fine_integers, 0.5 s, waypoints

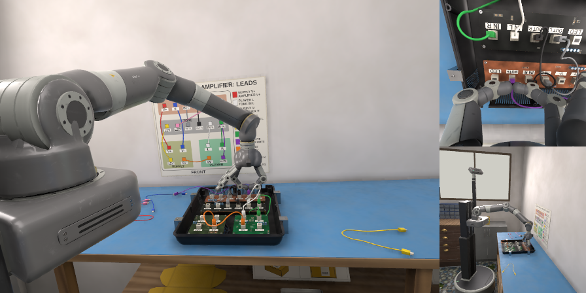R 750 -30 60, -2 3 -100, -37 93 3, 0, tips 0 -13 158, 30 125 157, 0 10 161, -30 124 157. Base. Camera -128 -424 437, 85 50 -19, 49 -87 -8
74981,-2970,5966,5979,-30727,-519,0,0,-1283,15808,3034,12498,15658,0,983,16074,-3034,12433,15698,0,0,0

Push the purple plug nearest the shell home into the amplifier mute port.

74981,-2970,5166,6005,-30765,-444,52,0,-300,15257,3034,11898,16158,0,-790,15140,-3034,11933,16198,-9,3,10
